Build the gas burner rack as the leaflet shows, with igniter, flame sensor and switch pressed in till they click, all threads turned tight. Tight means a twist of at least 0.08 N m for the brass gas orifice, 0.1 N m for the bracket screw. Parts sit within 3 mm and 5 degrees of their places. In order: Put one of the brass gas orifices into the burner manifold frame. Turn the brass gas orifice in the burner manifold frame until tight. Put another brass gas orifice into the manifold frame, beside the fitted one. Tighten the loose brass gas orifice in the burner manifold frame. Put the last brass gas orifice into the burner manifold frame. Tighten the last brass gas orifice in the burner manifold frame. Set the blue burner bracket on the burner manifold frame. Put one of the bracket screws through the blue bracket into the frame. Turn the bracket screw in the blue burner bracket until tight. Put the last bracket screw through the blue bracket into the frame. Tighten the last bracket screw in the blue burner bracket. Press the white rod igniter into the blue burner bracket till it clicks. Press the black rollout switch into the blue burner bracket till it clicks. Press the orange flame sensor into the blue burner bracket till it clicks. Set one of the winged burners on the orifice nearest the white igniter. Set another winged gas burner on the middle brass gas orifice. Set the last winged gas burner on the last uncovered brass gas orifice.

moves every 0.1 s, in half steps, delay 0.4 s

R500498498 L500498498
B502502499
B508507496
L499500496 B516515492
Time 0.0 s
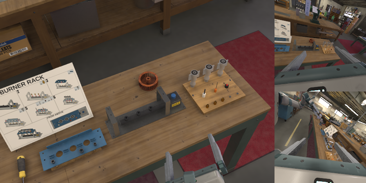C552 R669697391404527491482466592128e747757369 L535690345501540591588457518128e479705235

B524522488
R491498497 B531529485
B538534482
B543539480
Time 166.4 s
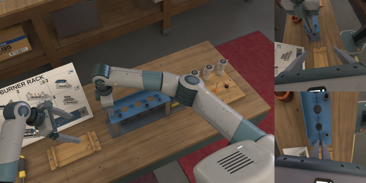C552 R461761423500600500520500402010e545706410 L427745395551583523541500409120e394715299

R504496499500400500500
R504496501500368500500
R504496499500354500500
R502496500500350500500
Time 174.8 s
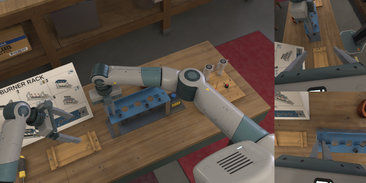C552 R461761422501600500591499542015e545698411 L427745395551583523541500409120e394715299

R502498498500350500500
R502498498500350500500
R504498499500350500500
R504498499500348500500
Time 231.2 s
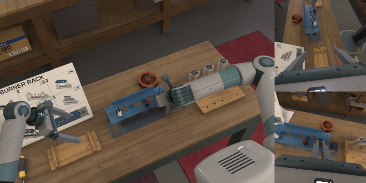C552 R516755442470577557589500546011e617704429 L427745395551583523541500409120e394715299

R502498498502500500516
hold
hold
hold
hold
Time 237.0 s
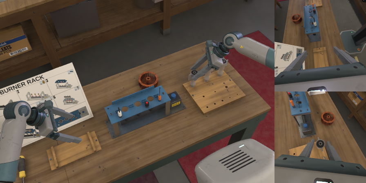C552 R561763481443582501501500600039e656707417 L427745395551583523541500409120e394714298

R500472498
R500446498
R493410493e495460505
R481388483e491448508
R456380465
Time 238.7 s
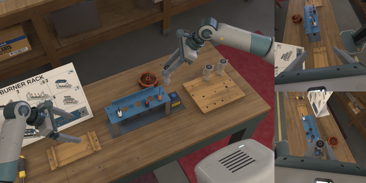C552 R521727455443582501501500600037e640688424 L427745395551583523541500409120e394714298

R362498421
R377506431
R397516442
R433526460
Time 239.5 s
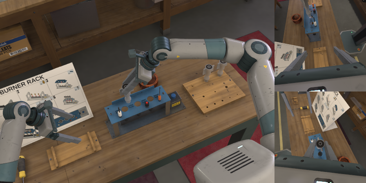C552 R477728431443582501501500600037e602682428 L427745395551583523541500409120e394714298

hold
hold
hold
hold
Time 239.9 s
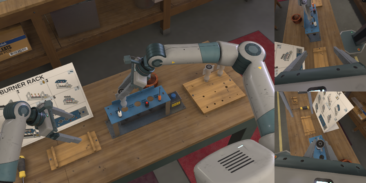C552 R474732430443582501501500600037e598685428 L427745395551583523541500409120e394714298

R506496501
hold
hold
hold
hold
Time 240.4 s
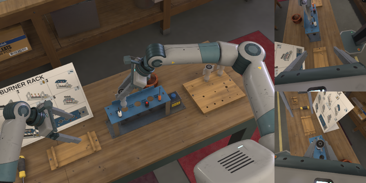C552 R474732429443582500501500600037e598685428 L427745395551583523541500409120e394714298

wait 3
R502514498e494506501
R502532498e498518502
R502554498e494526503
R504564499
R504568499
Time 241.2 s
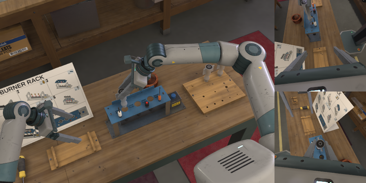C552 R474732430443582501501500600037e598685428 L427745395551583523541500409120e394714298

R504566497
R504556497
R502544498
R502534500
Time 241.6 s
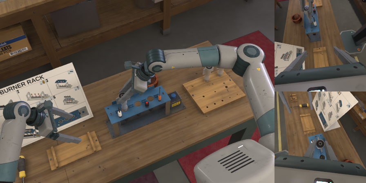C552 R474741430443582500501500600037e598688429 L427745395551583523541500409120e394714298

R502528500
hold
R504508499
hold
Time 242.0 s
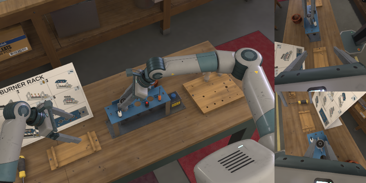C552 R474750430443582500501500600037e599693429 L427745395551583523541500409120e394714298

hold
hold
R504498497500500500510
hold
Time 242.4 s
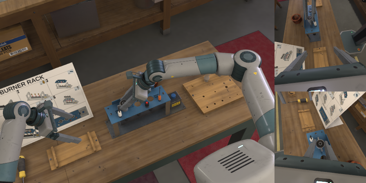C552 R474753430443582500501500600037e598696429 L427745395551583523541500409120e394714298

hold
hold
R502498500
hold
hold
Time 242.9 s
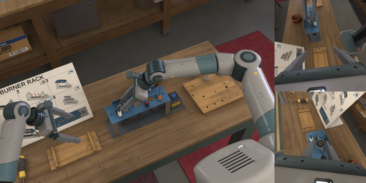C552 R474753430442582500501500600047e599696429 L427745395551583523541500409120e394714298

hold
R510472498
R520444499
R539408504
R560392510500500500509
R594408531
R622438553e611480494
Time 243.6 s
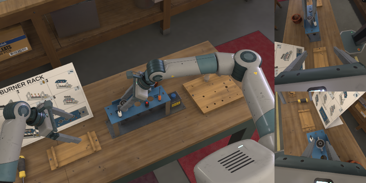C552 R475752430443582500501500600047e599696429 L427745395551583523541500409120e394714298

R643474572e626500490
R651494581
R653508583
R653512583
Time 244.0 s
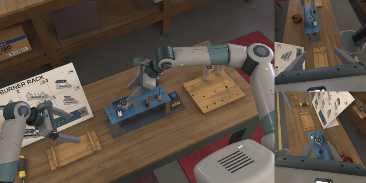C552 R485736433442582501501500600056e607688429 L427745395551583523541500409120e394714298

R655512584
R653510585e602522467
R655512584e590518467
R653512585e580514467
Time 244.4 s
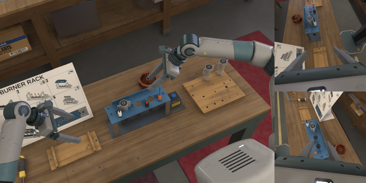C552 R509735446442582500501500600056e628689427 L427745395551583523541500409120e394714298

R653512583
R651510583
R653510583
R653512583
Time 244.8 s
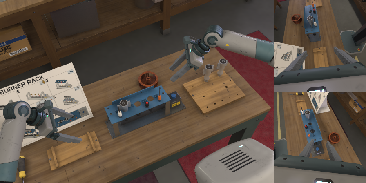C552 R534737460442582500501500600056e646693422 L427745395551583523541500409120e394714298

R651514583
R647518582e518508487
R624538567e507514495
R595558551e502520498
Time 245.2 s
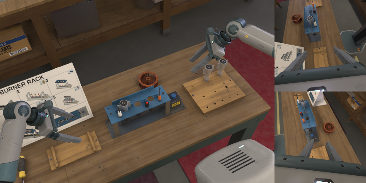C552 R559739474442582500501500600056e658696416 L427745395551583523541500409120e394714298

R558566531e498526498
R531560515e496524501
R511536504e496514501
R504518499
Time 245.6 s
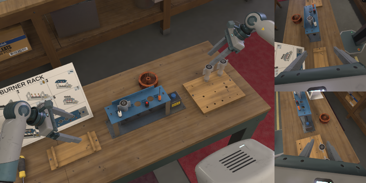C552 R582744487442581500501501600056e663698413 L427745395551583523541500409120e394714298

hold
hold
hold
hold
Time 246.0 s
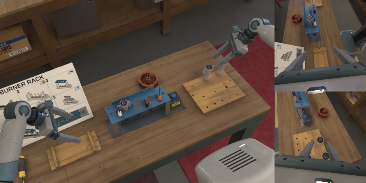C552 R588753490442582500501500600056e663701413 L427745396551583523541500409120e394714298

hold
R497496496
R495496497
hold
R497498496
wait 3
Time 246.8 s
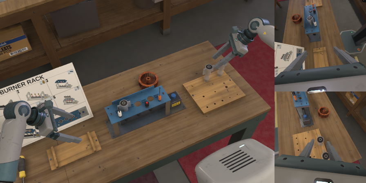C552 R588753490443582500501500600056e663701413 L427745395551583523541500409120e394714298

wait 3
R489512498
R480526499
R469540499
R465544500
R471540499
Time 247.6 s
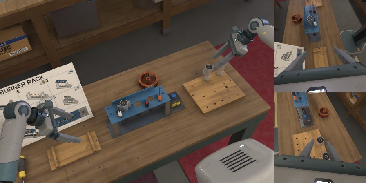C552 R587753490443582500501500600056e663701413 L427745395551583523541500409120e394714298

R475532498502500500500
R485520496
hold
hold
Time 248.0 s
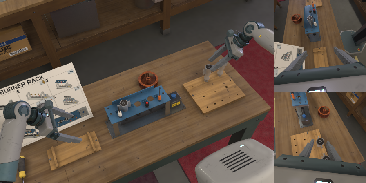C552 R583759490443582500501501600056e661704414 L427745395551583523541500409120e394714298

hold
R502498498500500500460
R502498498500500500460
R500498498500500500460
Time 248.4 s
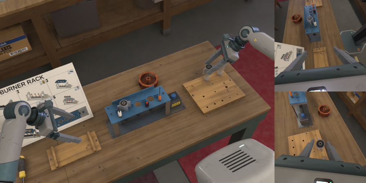C552 R580763490443582500501500600056e660706415 L427745395551583523541500409120e394714298

R500498498500500500490
R500498498500500500490
R500498498500500500490
hold
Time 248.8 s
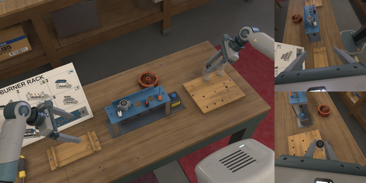C552 R580763490443582500501500600037e660706415 L427745395551583523541500409120e394714298

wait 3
R500472498
R499444496
R489408492
R475388482
R443388463
R412400443e483458509
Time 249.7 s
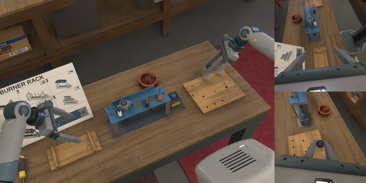C552 R580763490443582500501500600037e660706415 L427745395551583523541500409120e394714298

R385418427e479462509
R371430418e466464518
R367440414
R364442413
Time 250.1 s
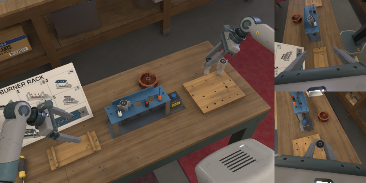C552 R576747488443582500501500600037e660700415 L427745395551583523541500409120e394714298

R364448413
R362454411
R360462413e424470529
R358472414
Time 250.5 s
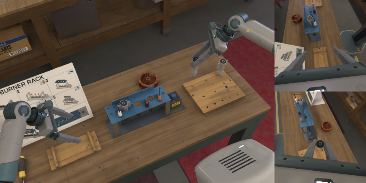C552 R556735476443582501501500600037e656693417 L427745395551583523541500409120e394714298

R356480414
R356488412
R356494414
R361498415e386480520
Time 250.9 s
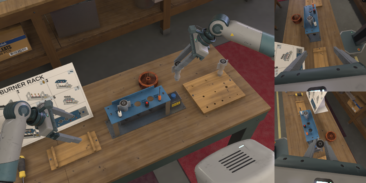C552 R534728462443582501501500600037e646689422 L427745395551583523541500409120e394714298

R374506425
R394514436
R430526457
R464532475
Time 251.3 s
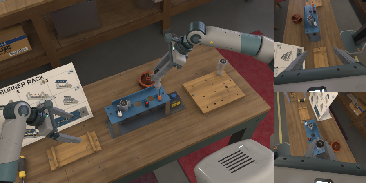C552 R510726448443582500501500600037e629685426 L427745395551583523541500409120e394714298

R488526490
hold
hold
R502498498
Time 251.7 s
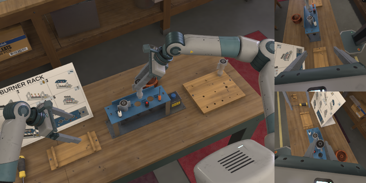C552 R491728438443582500501500600037e614683428 L427745395551583523541500409120e394714298

hold
hold
hold
hold
